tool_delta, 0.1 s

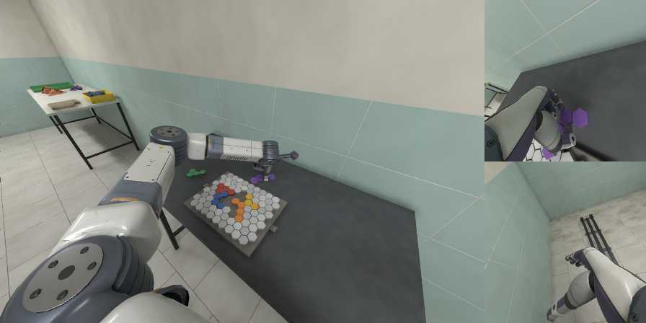R 596 262 -139, 52 64 57, 49 33 -81, 96, tips 15 -12 123, 21 106 124, 4 106 125, -13 107 122, -28 104 102. L 104 499 585, 0 100 0, 5 0 -100, 15, tips 18 -25 107, 17 -66 108, 6 -45 62, -10 -43 56, -22 -42 51. Base. Head 37 35. Camera 550, 0 58 81, 100 0 0

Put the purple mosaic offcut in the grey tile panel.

R500500500 L479522499500500521485t500490496i502511495m500501501r500500500l500500500 B500500500
